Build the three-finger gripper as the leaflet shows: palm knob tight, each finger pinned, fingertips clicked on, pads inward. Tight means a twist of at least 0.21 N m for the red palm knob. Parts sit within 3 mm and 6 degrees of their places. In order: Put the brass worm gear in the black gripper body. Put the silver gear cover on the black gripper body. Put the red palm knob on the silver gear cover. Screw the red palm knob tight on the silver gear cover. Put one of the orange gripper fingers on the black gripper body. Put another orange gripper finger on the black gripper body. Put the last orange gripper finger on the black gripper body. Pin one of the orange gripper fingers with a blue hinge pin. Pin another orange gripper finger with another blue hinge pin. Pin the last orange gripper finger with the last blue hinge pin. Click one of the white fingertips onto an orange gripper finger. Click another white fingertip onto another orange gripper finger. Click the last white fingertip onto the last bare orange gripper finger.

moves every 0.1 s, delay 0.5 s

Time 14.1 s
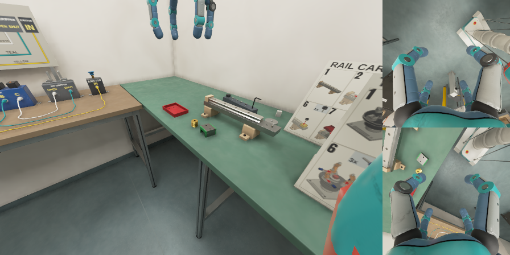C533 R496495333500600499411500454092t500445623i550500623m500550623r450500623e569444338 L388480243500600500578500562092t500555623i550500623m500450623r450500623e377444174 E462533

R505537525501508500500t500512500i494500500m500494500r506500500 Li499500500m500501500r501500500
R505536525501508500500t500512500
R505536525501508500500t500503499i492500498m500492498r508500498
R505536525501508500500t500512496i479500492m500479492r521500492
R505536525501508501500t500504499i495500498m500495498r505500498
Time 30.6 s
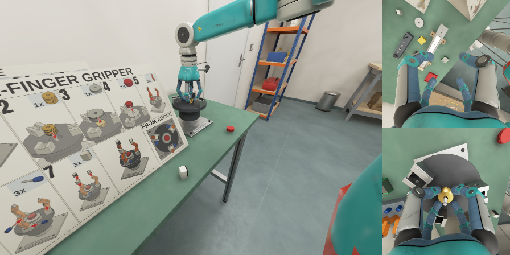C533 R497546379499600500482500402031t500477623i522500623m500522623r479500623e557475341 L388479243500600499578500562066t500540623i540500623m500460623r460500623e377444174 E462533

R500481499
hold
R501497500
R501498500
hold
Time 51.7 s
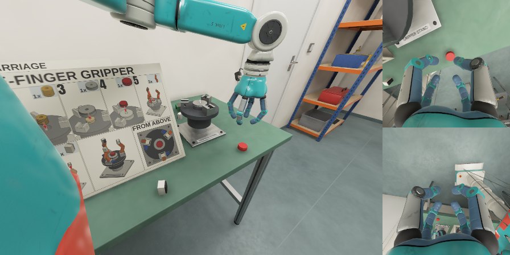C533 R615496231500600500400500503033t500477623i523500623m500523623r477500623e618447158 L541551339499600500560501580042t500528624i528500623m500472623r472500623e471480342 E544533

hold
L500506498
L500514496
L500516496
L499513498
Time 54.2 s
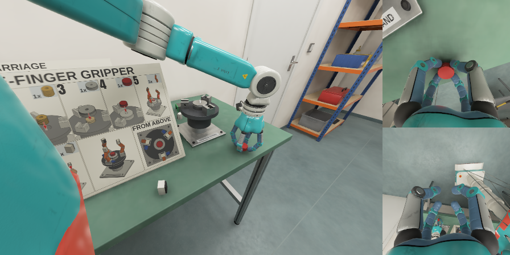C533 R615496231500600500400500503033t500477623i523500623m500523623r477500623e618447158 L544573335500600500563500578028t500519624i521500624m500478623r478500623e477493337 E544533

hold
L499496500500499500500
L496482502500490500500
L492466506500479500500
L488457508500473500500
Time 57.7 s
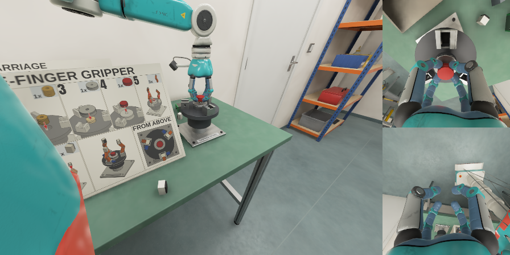C533 R615496231500600500400500503033t500477623i523500623m500523623r477500623e619447158 L507541364500600500428500569025t500517622i519500622m500479622r480500622e438472347 E544533

L500500499501558500500i480496489m500522488r519496490
L499500499501559500500i480496489r519496490
L499500499500558501500t500488494i480496490r519496491
L499500499500558501500i481496490r519496491
L498500499501558500500i481496490m500521489r519496491
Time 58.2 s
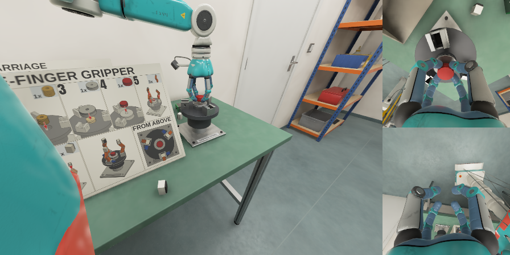C533 R615496231500600500400500503033t500477623i523500623m500523623r477500623e619447158 L507541364501600500455500590025t500517623i519500622m500479622r480500622e438473347 E544533

L498500499501558500500i481496490r519496491
L498500499501558501500i481496490r519496491
L497500499501558501500i481496490r519496491
L497500500500558500500i481496490r519496491e498495500
L497500500500558500500i481496490m500522489r519496491
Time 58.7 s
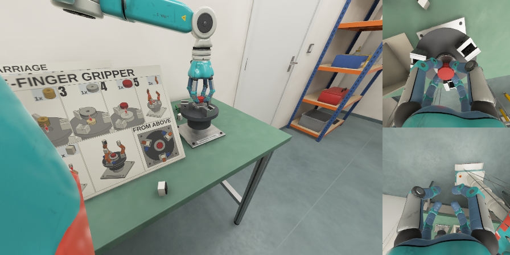C533 R615497231500600500400500503033t500477623i523500623m500523623r477500623e618447158 L508542364501600500558500582025t500517623i518500622m500479622r480500622e438473347 E544533

L497500500501558501500i481496490m500521489r519496491
L497500501501558501500i481496490r519496491
L497500501501558501500i481496490r519496491
L497500501501558500500i481496490m500522489r519496491
L497500502501558500500i481496490r519496491
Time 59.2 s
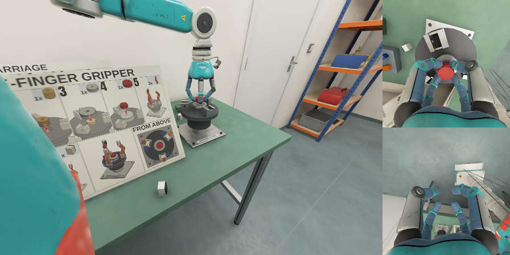C533 R615497231500600500400500503033t500477623i523500623m500523623r477500623e618447158 L508542364501600500599499488025t500518623i519500622m500479622r479500622e438472347 E544533

L497500502501557501500i481496490r519496491
L498500502501557501500i481496490r519496491
L498500502501558501500i480496490m500521489r519496491
L498500502501558500500i480496490r519496491
L499500502501558500500i480496490r519496491
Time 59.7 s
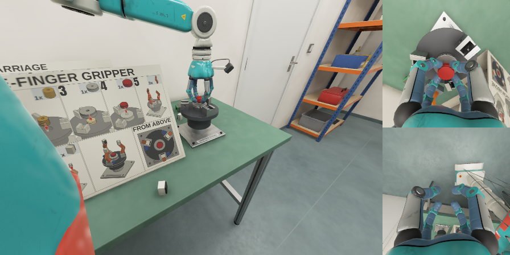C533 R615497231500600500400500503033t500477623i523500623m500523623r477500623e618447158 L508542363501600500536500407025t500518623i519500622m500479622r480500622e438472348 E544533

L499500502501554500500i480496490r518496491
L499500502500534500500i480496490r518496491
L500500502500512500500i480496490r518496491
Li480496490r518496491
L500500501501500500500i480496490r518496491
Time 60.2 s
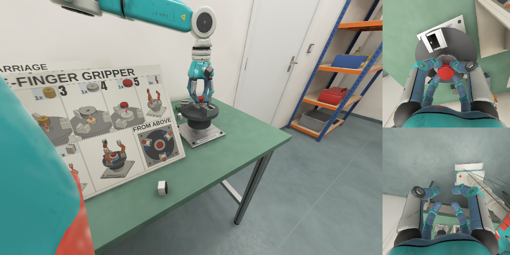C533 R615497231500600500400500503033t500477623i523500623m500523623r477500623e619447158 L507542363501600500436501424025t500518623i519500622m500479622r480500622e438472348 E544533

Li480496490r518496491
Li480496490r518496491
Lt500490496i485497493m500516493r514497494
Lt500497499i495499498m500506498r505499498
Lt500501500i501500500m500499500r499500500
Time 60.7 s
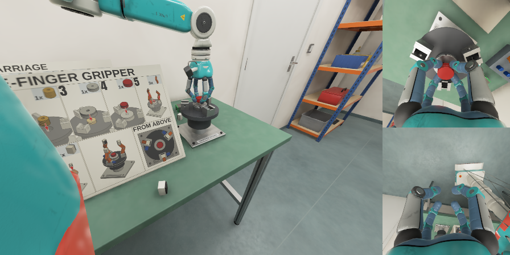C533 R615497231500600500400500503033t500477623i523500623m500523623r477500623e619447158 L507542364501600500406501466025t500518623i519500623m500479622r480500622e438472348 E544533

Lt500502500i502500500m500498500r498500500
Lt500503500i503500500m500497500r497500500
Lt500503500m500497500r497500500
Li502500500m500498500r498500500
L499498500m500501500r501500500
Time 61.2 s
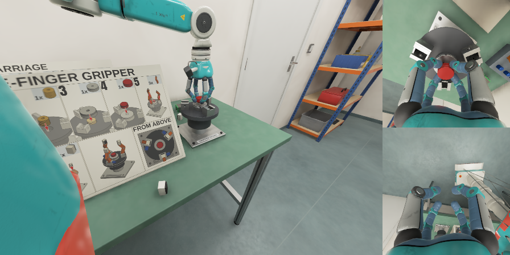C533 R615497231500600500400500503033t500477623i523500623m500523623r477500623e619447158 L507542363501600500406501466026t500518623i519500623m500479622r480500622e438472348 E544533

L499498500500496500500
L499498500499475500500e500496500
L499498499499453500500
L500497499500442500500
L500498499500440500500t500502500m500499500r499500500
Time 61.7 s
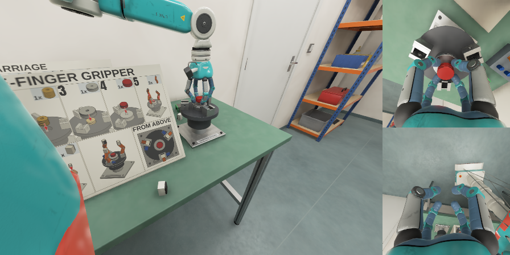C533 R615497231500600500400500503033t500477623i523500623m500523623r477500623e619447158 L507542364501600500406501466033t500522623i523500623m500476623r476500622e438472347 E544533

L500498500500440499500i501500500r498500501
L499498500500440499500m500498501
L499498499499440500500t500501500r498500501
L499498499499440500500
L500498499499440500500
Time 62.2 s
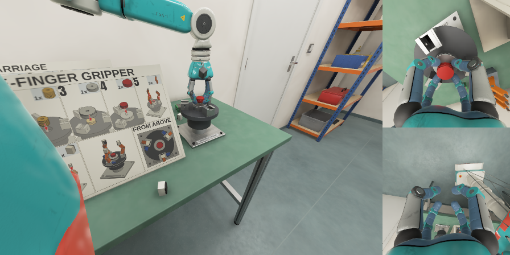C533 R615497231500600500400500503033t500477623i523500623m500523623r477500623e619447158 L507543364501600500440500420032t500523623i524500623m500477623r478500622e438472347 E544533

L499498499500440499500
L499498499500440499500e499498500
L499498500500440500500
L500498500499440500500
L500499499499441500500
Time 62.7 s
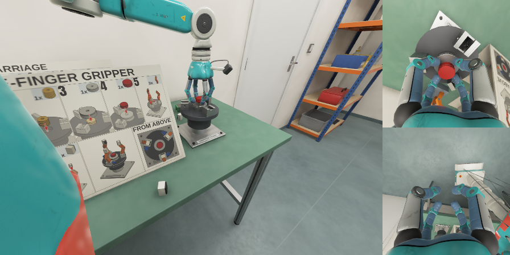C533 R615497231500600500400500503033t500477623i523500623m500523623r477500623e619447158 L507542364501600500546500411036t500525623i525500623m500475623r476500623e438473347 E544533

L499498499500440500500
L499498500500440500500
L499498500500440499500e499499500
L500498499500440499500
L500498499499440500500
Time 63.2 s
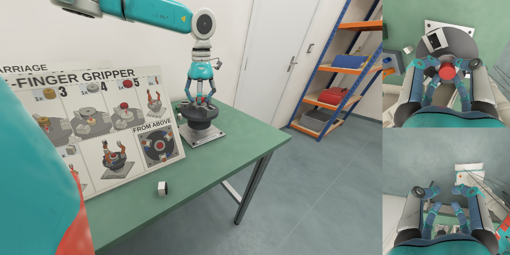C533 R615497231500600500400500503033t500477623i523500623m500523623r477500623e619447158 L507543364501600500600499502036t500525623i525500623m500475623r475500623e438473347 E544533

L500498499499440500500
L499498500500440500500
L499498500500440500500e499497500
L499498499499440499500
L500498499499440499500
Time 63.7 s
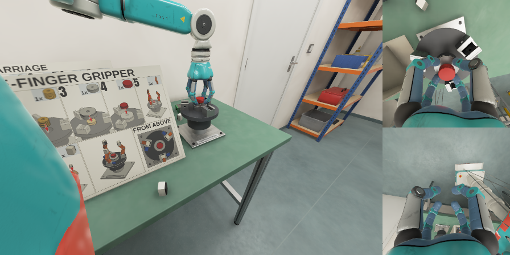C533 R615497231500600500400500503033t500477623i523500623m500523623r477500623e619447158 L507543364501600500542499591036t500525623i525500623m500475623r475500623e438473347 E544533

L500498499499440500500
L499498499499444500500
L499498500500465500500
L499499500500487500500
hold
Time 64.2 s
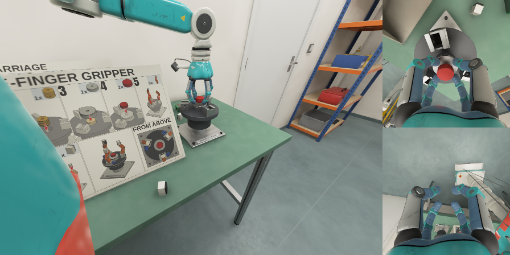C533 R615497231500600500400500503033t500477623i523500623m500523623r477500623e619447158 L507542364501600500437501578036t500525623i525500623m500475623r475500623e438473347 E544533

L500498499
hold
hold
Lt500495500i495500500m500506500r505500500
hold
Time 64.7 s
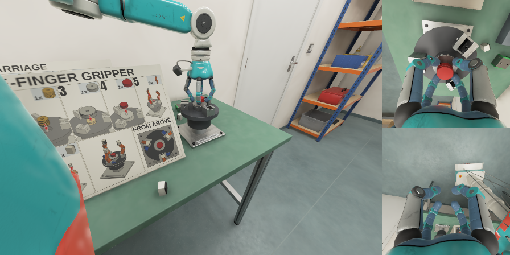C533 R615497231500600500400500503033t500477623i523500623m500523623r477500623e619447158 L507542364501600500401501513036t500525623i525500623m500475623r475500623e438473347 E544533

Lt500495500i495500500m500506500r505500500
Lt500495500i500500499m500501500r505500500
Lt500498500m500501499r503500500
Lt500494497i491500496m500511495r508500496
Lt500490495i483500494m500518492r514500493
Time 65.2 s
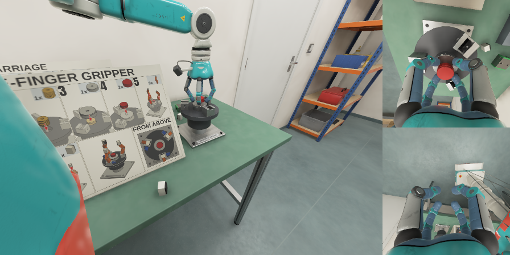C533 R615497231500600500400500503033t500477623i523500623m500523623r477500623e619447158 L507542364501600500401501513035t500524623i524500623m500476624r476500623e438473347 E544533

Li482500493m500519491r515500492
L499498500500514500500t500490495m500518492
L499498500501537500500i485500493m500517492
L499498500501553500500
L499498500501559500500
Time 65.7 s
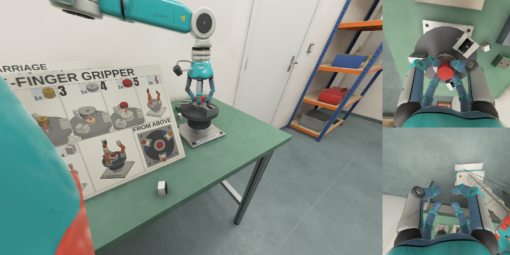C533 R615497231500600500400500503033t500477623i523500623m500523623r477500623e619447158 L507542364501600500401501513028t500519624i523500623m500478624r480500624e438473347 E544533

L499498499501560500500
L499498499501560500500t500489495i483500493m500520491r516500492
L498498500501560501500t500488494i481499491m500521489r519499490
L498498500501560501500t500486493i479499490m500523488r521499489e500497500
L498498500501560500500
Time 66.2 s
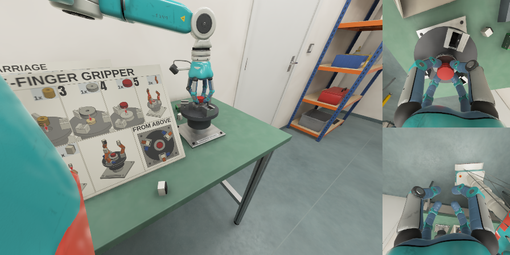C533 R615497231500600500400500503033t500477623i523500623m500523623r477500623e618447158 L507543364501600500417501556025t500518623i521500623m500480623r481500623e438474347 E544533

L498498500501560500500i480499490r521499489
L498498500501560500500i480499490r521499489
L498498500501560500500
L498498500501560500500
L498498501501560500500
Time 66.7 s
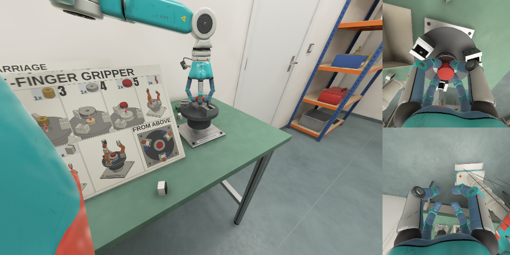C533 R615497231500600500400500503033t500477623i523500623m500523623r477500623e618447158 L508543364501600500514500599025t500518623i520500622m500480623r481500623e438473347 E544533

L498498501501560501500e500496500
L498498501501560501500
L498498501501560500500
L498498501501560500500
L498498501501560500500
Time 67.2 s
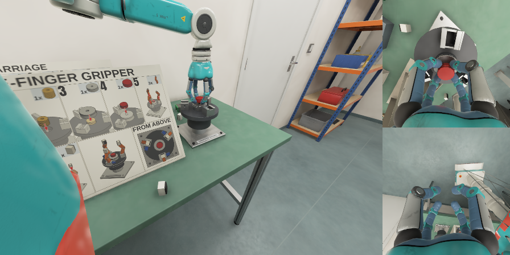C533 R615497231500600500400500503033t500477623i523500623m500523623r477500623e618447158 L508543363501600500595499531025t500518623i520500622m500480623r481500623e438473347 E544533

L499498501500560500500
L499498501500560500500
L499498501501560500500
L499498501501560500500
L499498501501560500500
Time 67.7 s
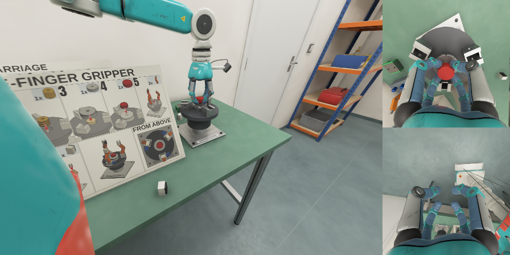C533 R615497231500600500400500503033t500477623i523500623m500523623r477500623e619447158 L507543363501600500569500428025t500519623i520500622m500480623r481500623e438473347 E544533

L499498501501560500500e500497500
L499498500501560500500
L499498500501546500500
L499498500500523500500
Lt500490495i486499494m500516493r514499493
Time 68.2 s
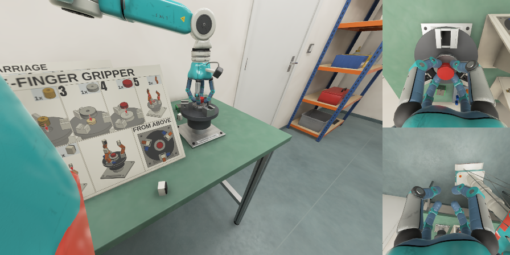C533 R615497231500600500400500503033t500477623i523500623m500523623r477500623e619447158 L507543364501600500466500406025t500519623i520500623m500480623r481500623e438473347 E544533

Li484499493m501517492r515499492
Lt500488494i482499492m501519491r517499491
Lt500494497i491499496m500510496r509499496
Lt500499500i499500500m500501500r500500501
Lt500502500i501500500m500499500r499500500
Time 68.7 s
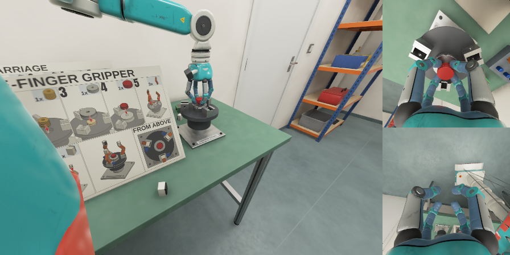C533 R615498231500600500400500503033t500477623i523500623m500523623r477500623e619447158 L507544364501600500406501465025t500519623i521500623m500480623r481500623e438473347 E544533

Lt500503500i502500500m500498500r497500500
Lt500504499i503500499m500497499r496500499
Lt500503500i503500500
Li503500500m500497500
Lt500501500i501500500m500498500r498500500
L500498499500487500500t500501500
L500498499500463500500t500501500i499500500
L500498499500446500500
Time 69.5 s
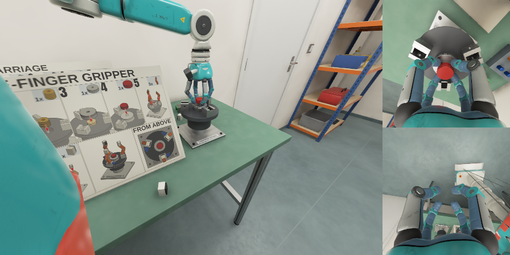C533 R615498231500600500400500503033t500477623i523500623m500523623r477500623e619447158 L507543364501600500406501466031t500522623i524500623m500477624r479500623e438473347 E544533

L500498499500441500500
L499498500499440500500e500499500
L499498500499440499500
L499498500500440499500
L499499499500440500500
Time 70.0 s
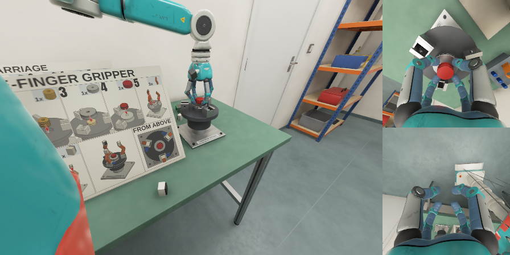C533 R615498231500600500400500503033t500477623i523500623m500523623r477500623e619447158 L507543364501600500412501452036t500524623i526500623m500475623r476500623e438473347 E544533

L500498499499440500500
L500498499499440500500
L499498500500440500500e499496500
L499498500500440500500
L500497499500440499500
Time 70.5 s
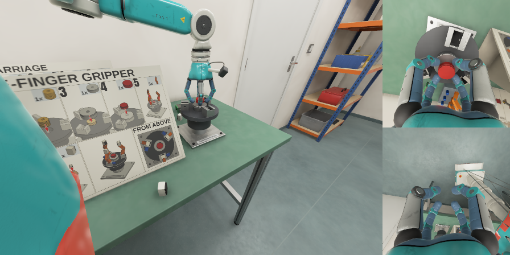C533 R615498231500600500400500503033t500477623i523500623m500523623r477500623e619447158 L507543364501600500514500401037t500525623i525500623m500475623r476500623e438473347 E544533

L500498499500440499500
L499498499499440500500
L499498499499440500500
L500499499500440500500
L500499499500440500500
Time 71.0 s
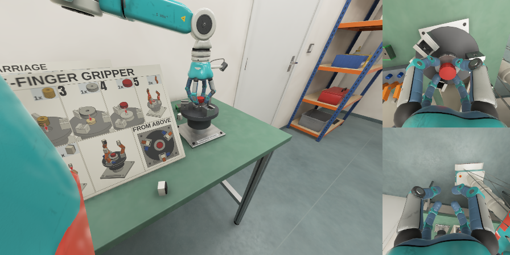C533 R615497231500600500400500503033t500477623i523500623m500523623r477500623e619447158 L507543364500600500591500459037t500525623i525500623m500475623r476500623e438472347 E544533

L499498500499440499500
L499498500500440499500
L499498500500440500500e500498500
L500498499499440500500
L500497499499440500500
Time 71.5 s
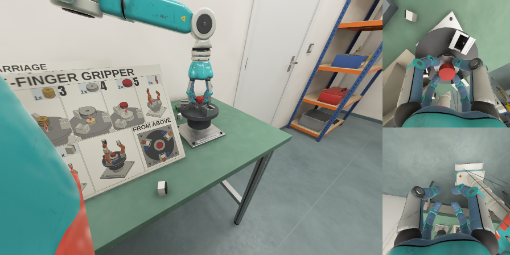C533 R615497231500600500400500503033t500477623i523500623m500523623r477500623e619447158 L507543364500600500569500572037t500525623i525500623m500475623r476500623e438473347 E544533

L499498499499440500500
L499498500500440500500
L499498500500440500500
L500498499500453499500
L500499499500477499500
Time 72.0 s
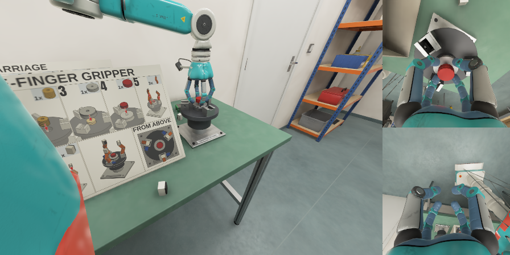C533 R615497231500600500400500503033t500477623i523500623m500523623r477500623e619447158 L507543364501600500466500594037t500525623i525500623m500475623r476500623e438473347 E544533

L499499500500494500500
hold
hold
Lt500496500i495500500m500505500r504500500
hold
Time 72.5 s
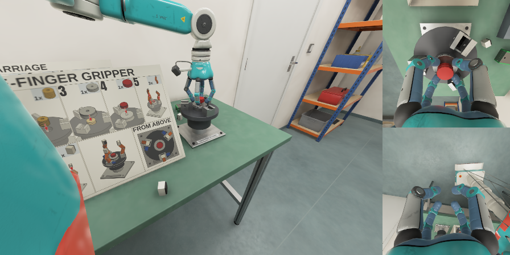C533 R615497231500600500400500503033t500477623i523500623m500523623r477500623e619447158 L507543364501600500402501518037t500525623i525500623m500475623r476500623e438474347 E544533

Lt500495500m500505500
Lt500496500i500500499m500501500r504500501
Lt500496500i500500499r504500500
Lt500501500r504500500
L500498499500513500500t500501500
L500498499500537500500t500494497i492500497m500511496r508500497
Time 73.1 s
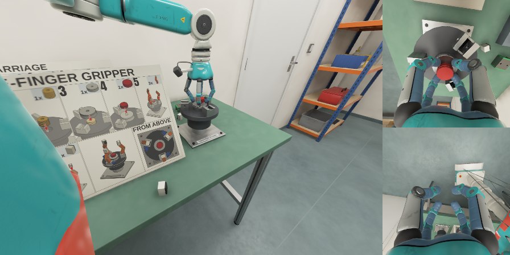C533 R615497231500600500400500503033t500477623i523500623m500523623r477500623e619447158 L507543364501600500401501512032t500522623i523500623m500477623r478500623e438474347 E544533

L499498499500554500500t500487495i484500494m500518492r516500492e500497500
L499498499501559500500t500488495
L499498499501560500500i485500493m500517492r517500491
L499498499501560500500t500491496i486500494r516500492
L499498499501560501500i485500494r517500492
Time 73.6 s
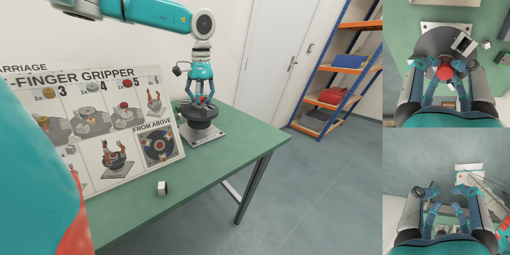C533 R615497231500600500400500503033t500477623i523500623m500523623r477500623e619447158 L507543364501600500402501520030t500520623i523500623m500477624r481500623e438474347 E544533

L498498499501560501500t500489494i483500492m500519490r519500490
L498498499501560500500t500487493i481500491m500521489r521500489
L497498499501560500500t500486493i481500490m500522489r522500488
L497498500501560501500
L497498500501560501500
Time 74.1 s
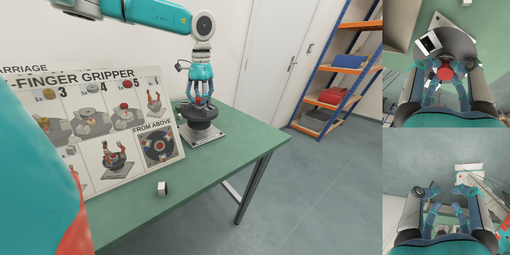C533 R615498231500600500400500503033t500477623i523500623m500523623r477500623e619447158 L508544364501600500469501595025t500518623i521500622m500479623r482500623e438474347 E544533

L497498500501560501500e499496500
L497498501501560500500
L497498501501560500500
L497498501501560500500
L497498502501560501500
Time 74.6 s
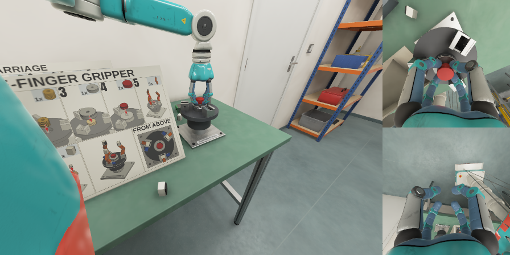C533 R615498231500600500400500503033t500477623i523500623m500523623r477500623e618447158 L508544363501600500579499561025t500518623i521500622m500479623r482500623e438474347 E544533

L498498502501560501500
L498498502501560500500
L498498502501560500500
L499498502501560500500m499521490r521499488
L499498502501560500500
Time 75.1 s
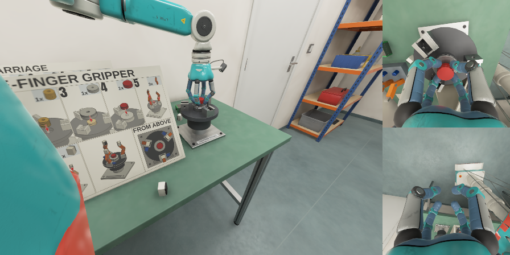C533 R615498231500600500400500503033t500477623i523500623m500523623r477500623e619447158 L508544363501600500589499455025t500518623i521500622m500480623r482500623e438474347 E544533

L499497502501560500500m499521490r521499489
L500497502501560500500m499521490r521499489
L500498501501560500500i480499490m499521489r521499489e500497500
L500498501501560500500i480499490m499521489r521499489
L500498501501547500500i480499490m499521489r521499489
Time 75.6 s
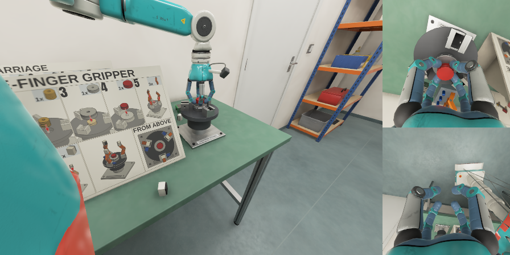C533 R615498231500600500400500503033t500477623i523500623m500523623r477500623e619447158 L507544363501600500499500400025t500518623i521500622m500479623r482500623e438474347 E544533

L500498500500523500500t500491495i486499494m498515493r515499493
Lt500489495i484499493m498517492r517499492
Lt500490495i486499494m498515493r515499493
Li486499494m498515493r515499493
Lt500495498i493500497m499508497r508500497
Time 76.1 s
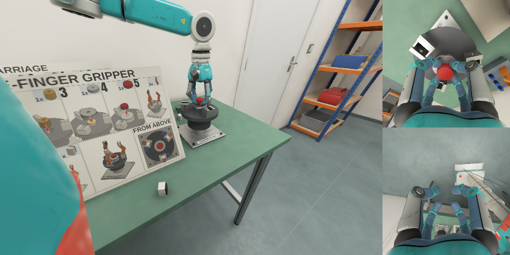C533 R615498231500600500400500503033t500477623i523500623m500523623r477500623e619447158 L507544364501600500411501455025t500518623i521500622m500479623r482500623e438473347 E544533

L500498500t500499500i499500500m500501500r501500500
Lt500502500i501500500m500499500r499500500
Lt500503500i502500500m500497500r497500500
Lt500504500i503500500m500496500r496500500
Lt500503500i503500500
Lm500499500r498500500
Lt500502500i500500499r497500500
L499498499500487500500i499500500
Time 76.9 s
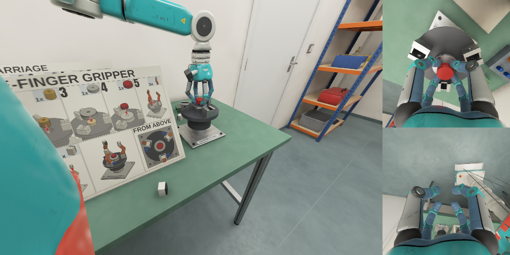C533 R615498231500600500400500503033t500477623i523500623m500523623r477500623e619447158 L507544364501600500406500465028t500519623i523500623m500478624r481500624e438473347 E544533

L499498499500464500500
L499498499500447500500t500501500
L499498500500441499500
L500498500500440499500e499499500
L500498500499440500500
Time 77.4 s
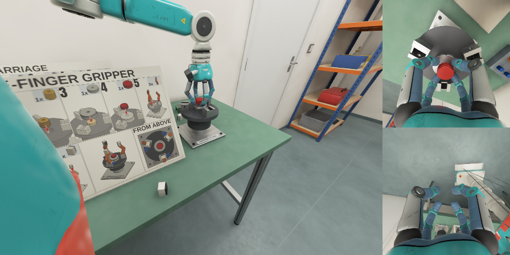C533 R615498231500600500400500503033t500477623i523500623m500523623r477500623e619447158 L507544364501600500406501465035t500523623i526500623m500475624r477500623e438473347 E544533

L500498499499440500500
L499498499500440500500
L499498499500440500500
L499498499500440499500e499499500
L500498499500440499500
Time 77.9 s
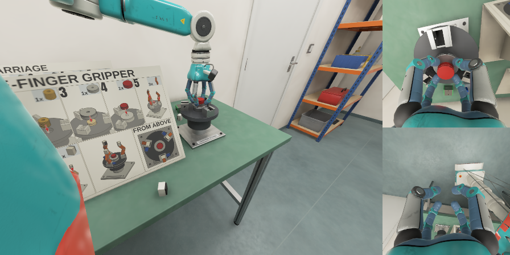C533 R615498231500600500400500503033t500477623i523500623m500523623r477500623e619447158 L507544364501600500470501405037t500525623i525500623m500475623r475500623e438473347 E544533

L500498500499440499500
L499498500499440500500
L499498500499440500500
L500498499500440500500e500499500
L499498499500440500500
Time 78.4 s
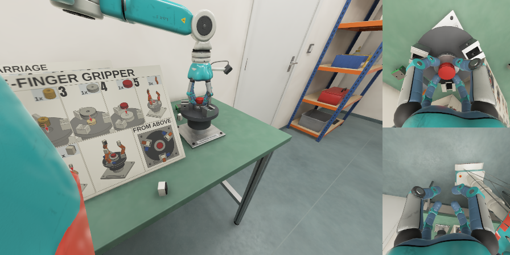C533 R615497231500600500400500503033t500477623i523500623m500523623r477500623e619447158 L507544364500600500564500423037t500525623i525500623m500475623r475500623e438473347 E544533

L499498499500440500500
L499498499499440499500
L500498499499440499500
L500498500500440500500e500497500
L500499500500440500500
